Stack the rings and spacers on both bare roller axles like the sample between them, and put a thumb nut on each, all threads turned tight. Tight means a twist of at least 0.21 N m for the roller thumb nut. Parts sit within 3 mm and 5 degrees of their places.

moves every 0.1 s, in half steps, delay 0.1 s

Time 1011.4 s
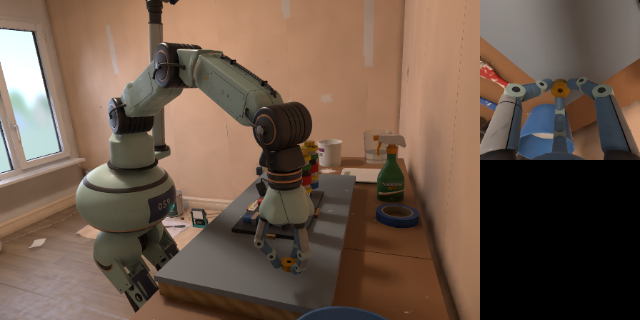C514 R515578380500600500600500505026t500479646i518511646m482510646e465484446

R512436568500422500500t500510496i487492493
R512438568500422500500
R514438569501420501500
R512438568501422501500
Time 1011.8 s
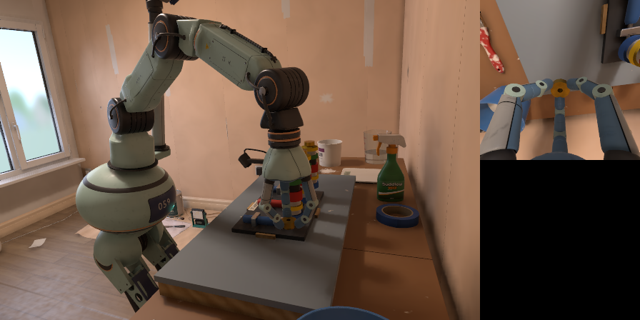C514 R517565395501600499580500560025t500479646i518510646m483509646e463469456

R514436569500420500500
R514436569500422500500
R514436569501422501500
R514438569501420501500
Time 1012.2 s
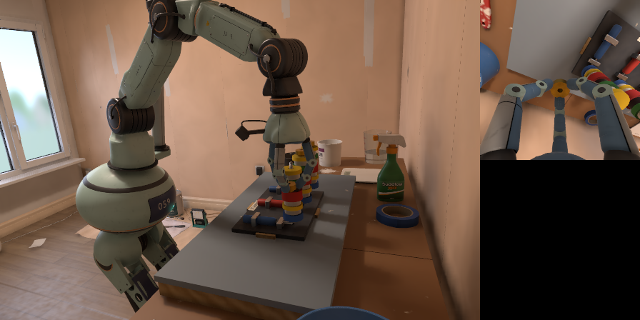C514 R520551410500600500533500594025t500479646i518510646m483509646e461458467

R514440566500422500500
R512444565500422500500
R511462558501422501500
R508488544501426501500
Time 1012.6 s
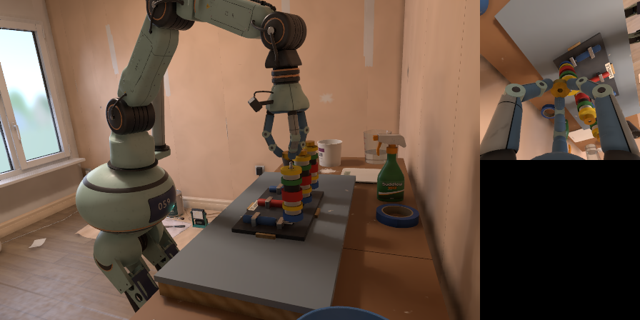C514 R523539425500600499474501597025t500479646i518510646m483509646e458451476

R505516524503440500500
R502530510501458499500
R501522501500478500500
hold
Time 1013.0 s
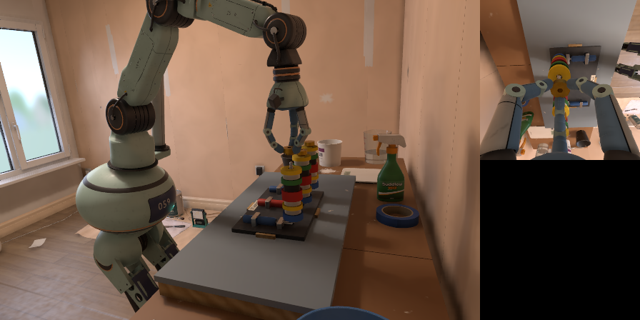C514 R524542429500600500439500579025t500479646i518510646m483509646e458451477

hold
hold
R499508499
R501518499
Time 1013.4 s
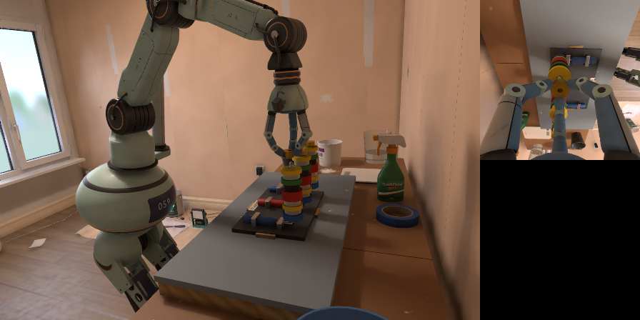C514 R524543429500600500438500578025t500479646i518510646m483509646e458451477

R501520499
R500514500
R500506500
hold
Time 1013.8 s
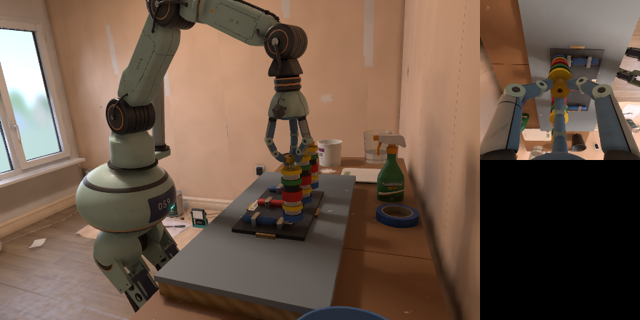C514 R524546429500600500438500578025t500479646i518510646m482509646e459452476

hold
Rm513495494
hold
R497504500
R497510500
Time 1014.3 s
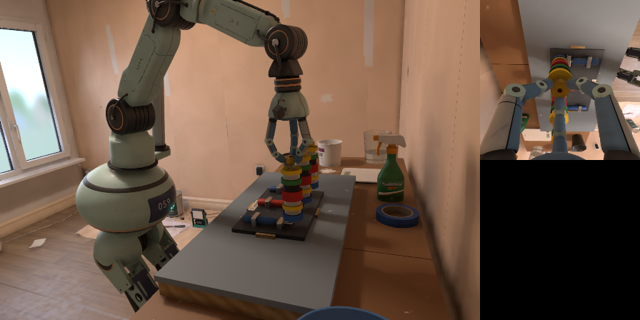C514 R524546429500600500438500578025t500479646i518510646m483509646e459452476

R500510500
R500508500500502500500
R497504500500536500500
R497502500500582500500
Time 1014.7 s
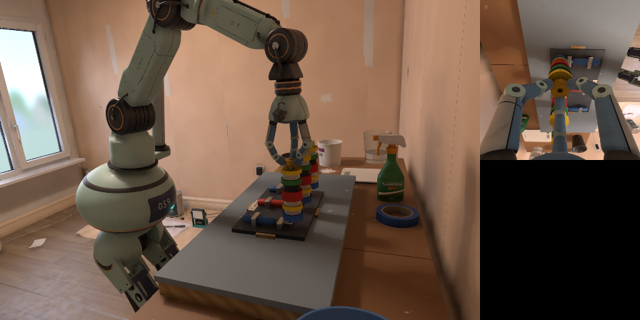C514 R525548429500600500438500579025t500479646i518510646m482510646e460453476

R497502500500610500500
R497500500501618501500
R497500500501620501500
R497502500501620501500
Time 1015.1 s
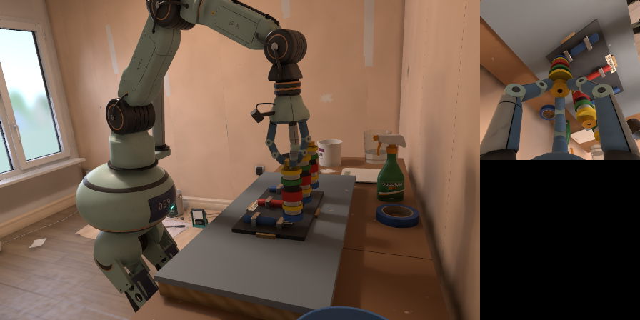C514 R525548429500600500506500600025t500479646i518510646m482510646e460453476

R497502500500620500500
R497500500500620500500
R497500500501620501500
R499502501501618501500
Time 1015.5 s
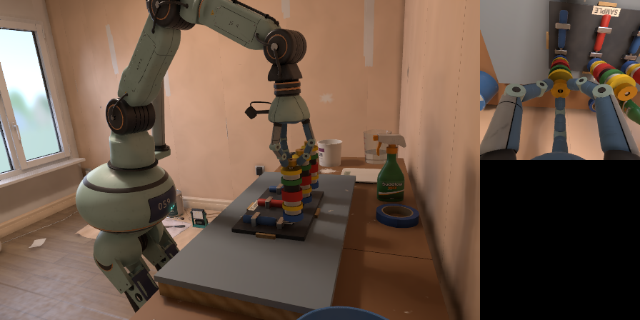C514 R524548429500600500587500548025t500479646i518511646m483511646e460452476

R499502501500620500500
R499500501500618500500
R499500501500618500500m513492493
R499502501500620500500
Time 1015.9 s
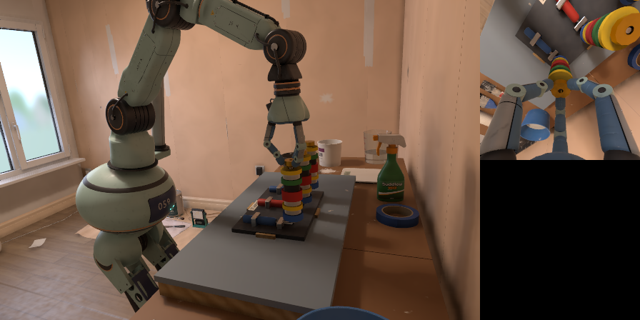C514 R524548429500600499593500462025t500480646i518511646m483511646e460452476

R499500501501618499500
R500500500501620499500
R500500500501620501500
R500500500501618501500
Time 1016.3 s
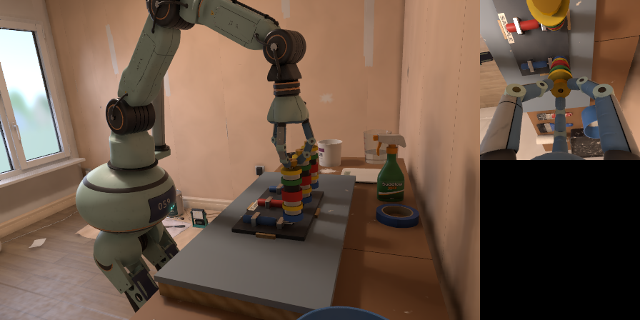C514 R524548429500600500529500404025t500480646i519510646m483510646e460452476

R500502500500618500500
R500500500500620500500
R500500500500620500500
R500502500499618501500
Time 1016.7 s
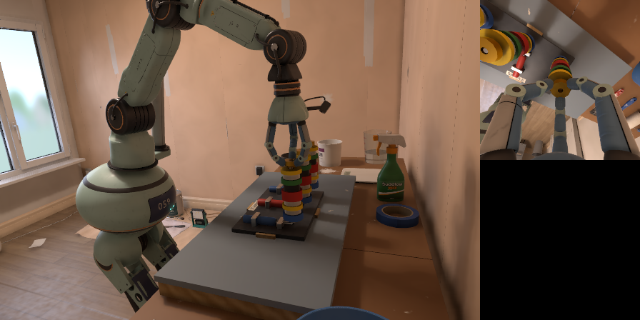C514 R524548429500600500454500411025t500479646i519510646m483510646e460452476

R500500500500618503500m512493494
R499500499501618501500
R499502499500620500500
R499502499500618500500t500509496i487494494m511494495
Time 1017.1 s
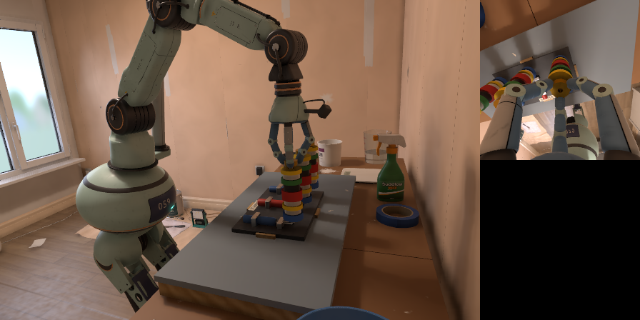C514 R524548429500600500400500491025t500479646i518510646m483510646e460453476

R499500499500584500500t500504498i494497498m505497498
R499500499500534500500t500499500i501500500m500501500
Rt500498500i503501500m498502500
R499500499t500496500i504502500m497502500
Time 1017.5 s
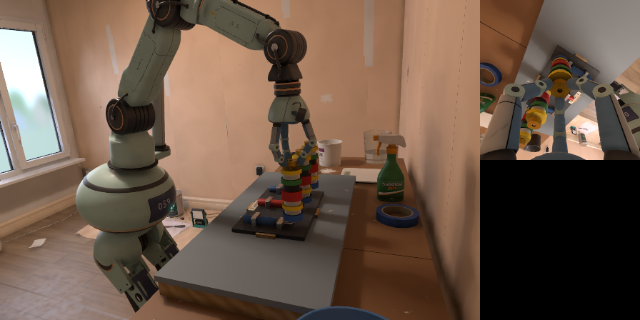C514 R524548429500600500408500539028t500477646i519510646m481510646e460452476

Rt500495500i505503500m494504500
Rt500495500
Rt500498500
R500500500500466500500
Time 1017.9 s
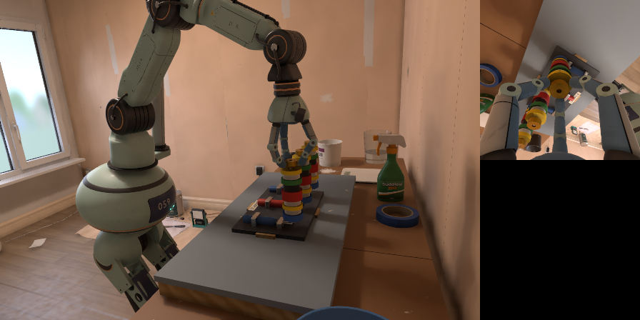C514 R524548429500600500408500538039t500472646i524513646m477513646e460453476

R500500500500416500500
R500500500500388500500
R500500500500384500500
R500500500500380500500
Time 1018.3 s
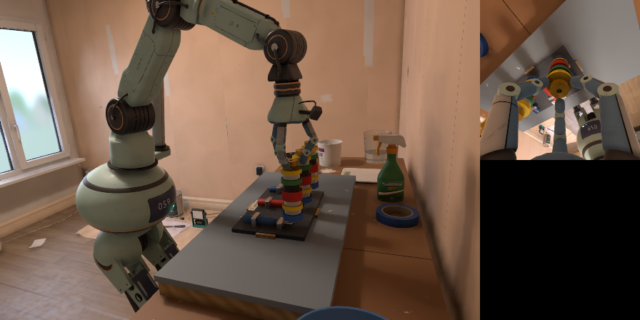C514 R524548429500600500401500488041t500472646i525513646m475514646e460453476

R500500500500380500500
R500500500499380499500
R500500500499380499500
R499500501500380500500
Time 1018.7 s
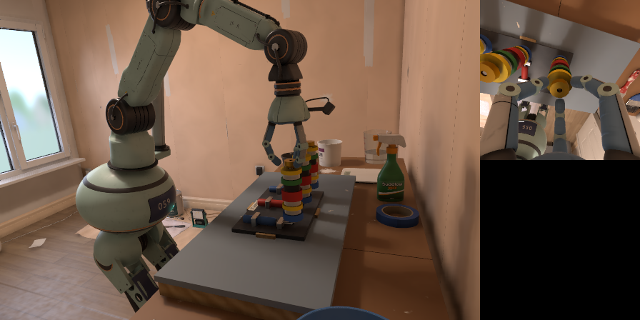C514 R524548429500600499457499410041t500472646i525513646m475514646e460452476

R500500500500380500500
R500500500500382500500
R500500500500382500500
R500500500500382500500
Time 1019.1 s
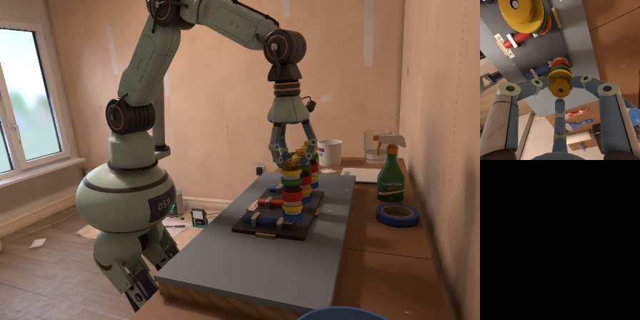C514 R524548429500600499534499406041t500472646i525513646m475514646e460452476

R501500499500380500500
R501500499500380500500
R500500500500380500500
R499500501500382500500
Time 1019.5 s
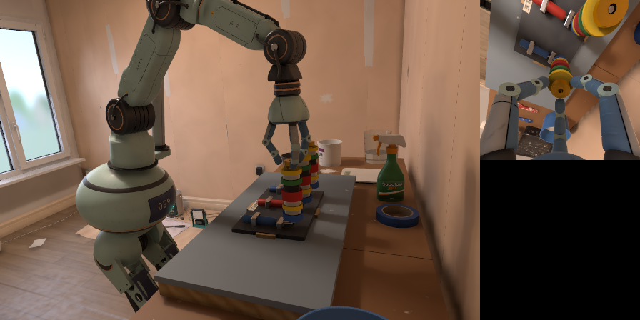C514 R524548429500600500595500468041t500472646i525513646m475514646e460452476

R500500500500380500500
R500500500500382500500
R500500500500382500500
R500500500500380500500
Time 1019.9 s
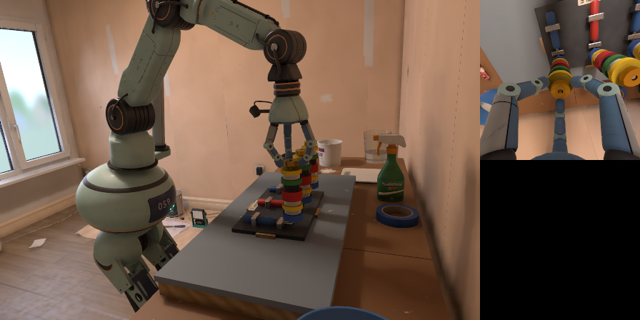C514 R524548429500600500585500553041t500472646i525513646m475514646e460453476

R500500500500380500500
R500500500500382500500
R500500500500380500500t500502500i499500500m502499500
R500500500499380499500t500504500i497499500m504498500
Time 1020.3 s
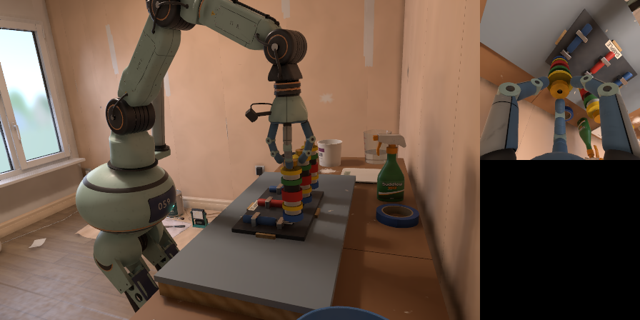C514 R524548429500600500501500600041t500472646i525513646m475514646e460453476

R500500500499382499500t500504500
R500500500500416500500t500504500i497499500m504498500
R500500500500466500500t500504500i497498500m504498500
R500500500500492500500t500504500i497498500m504498500
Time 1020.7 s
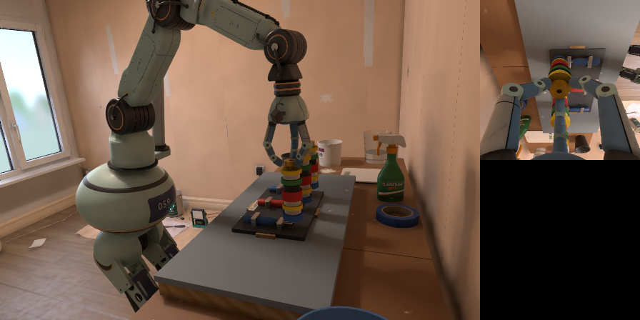C514 R524548429500600500435500576032t500477646i522512646m479512647e460453476

Rt500504500i497498500m502499500
R500500500500502500500t500499500i497498501m500500499
R499502501500536500500i497498501
R499502501500584500500t500504499i498499499m505497498
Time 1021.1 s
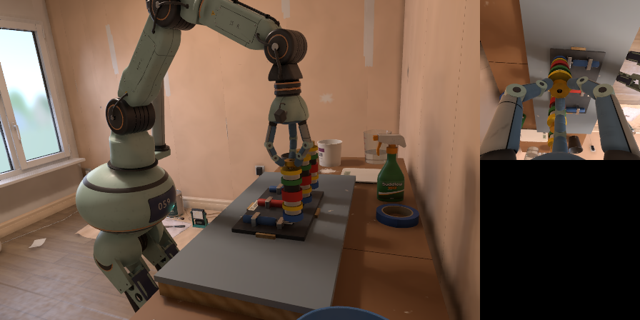C514 R524548429500600500435500576029t500478647i519511646m480512647e460453476

R500500500500612500500t500510497i493497496m510493496
R500500500500618500500t500514495i489494494m514490494
R499500499500620500500i489494494
R499498499501618501500
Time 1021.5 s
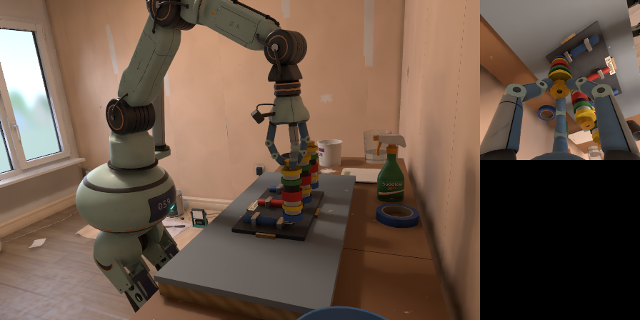C514 R524548429500600500514500599026t500479647i517510646m482512646e460452476

R500498500501618501500i489493494m513489493
R500500500500618500500
R497500500500620500500
R497498500500620500500
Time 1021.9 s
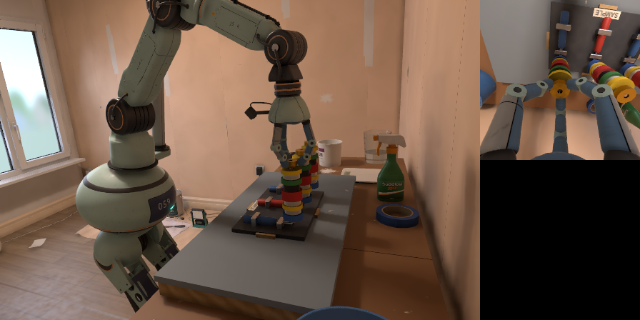C514 R524548429500600500586500551026t500480647i517510646m482512646e460453476

R499498499500620500500
R500500500500620500500
R500500500500618500500
R499498499500620500500m512488494
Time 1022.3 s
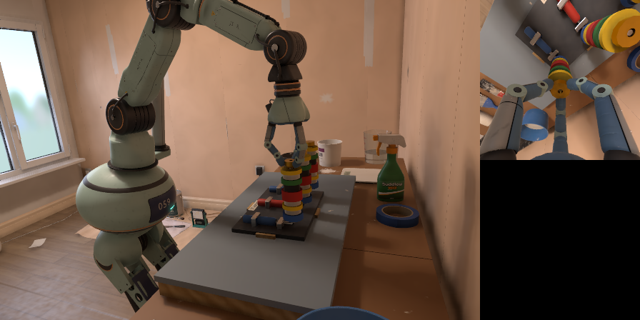C514 R524548429500600499593500464026t500480647i518510646m482512646e460453476

R499498499501618499500
R497500500501620499500
R499500501501620501500
R500498500501618501500
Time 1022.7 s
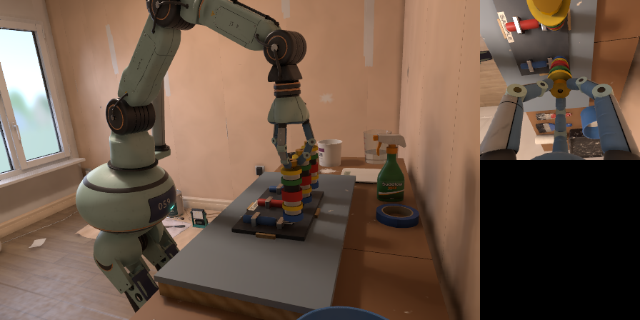C514 R524548429500600500530500405025t500480647i519510646m483511646e460453476

R500500500500618500500
R499500499500620500500
R499498499500620500500
R499500499500620500500i487494493m510491494
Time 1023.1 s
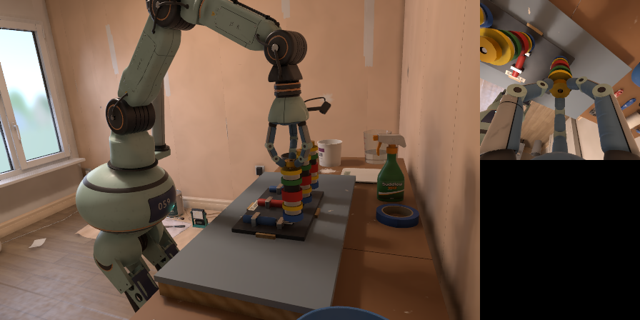C514 R524549429500600500455500411025t500479647i519510646m482510646e460453476

R500500500500618500500
R499498499500620500500
R499498499501618501500
R497500500500616503500t500511495i489494495m511493495
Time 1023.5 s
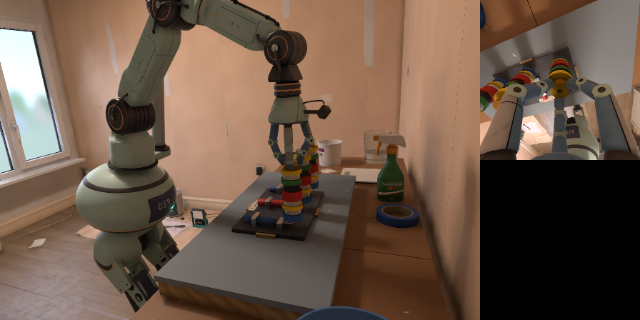C514 R524549429500600500400500491025t500479647i518510645m481509646e460453476

R497498500499586501500t500505498i495497498m505497498
R499496501500536500500t500499500i501500500m500501500
R499498501500508500500t500498500i502501500m498501500
R499498499t500496500i504503500m496502500
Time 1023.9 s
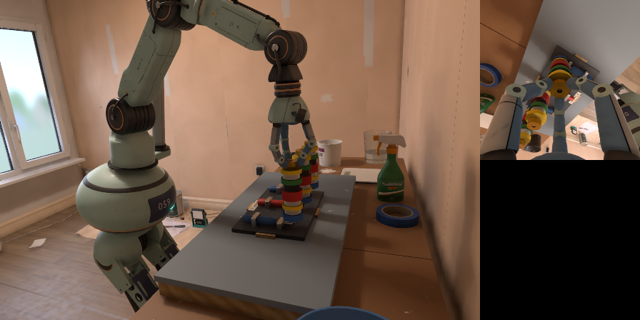C514 R524548429500600500408500539027t500478647i519510646m481510647e460453476

Rt500494499i506504500m494504499
R500500500i504503501m496503500
hold
Rt500499500
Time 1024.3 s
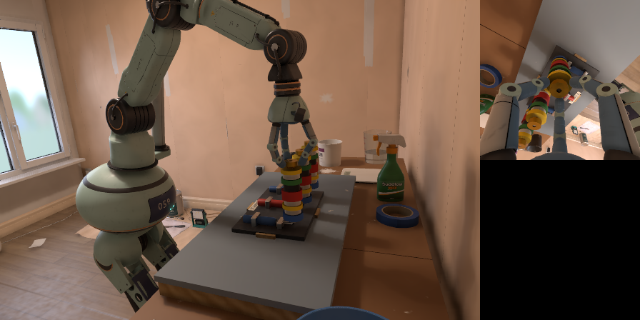C514 R524548429500600500408500539039t500472646i524513646m476513646e460453476

R500500500500484500500t500501500m500501500
R500500500500440500500
R500502500500400500500
R500502500500384500500
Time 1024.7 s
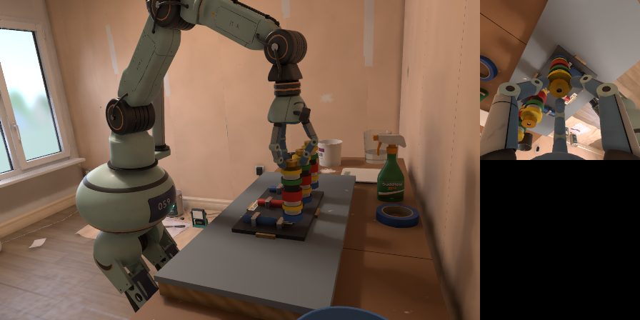C514 R524548429500600500401500510040t500472646i524514647m475514647e460453476

R500500500500380500500i500501500
R500500500500380500500
R500500500501380499500
R500500500501382499500
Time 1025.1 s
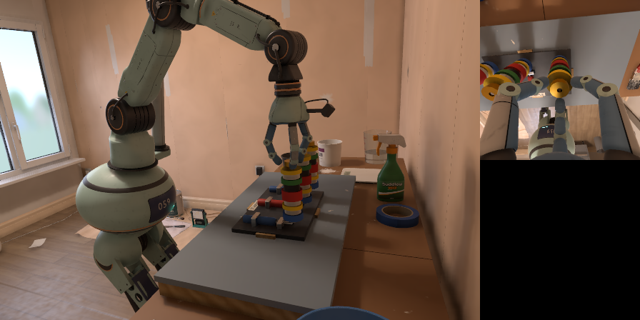C514 R524548429499600500422499437040t500472646i524514647m476514647e460453476

R500500500499382499500
R500500500499380499500
R500500500500382500500
R500500500500380500500
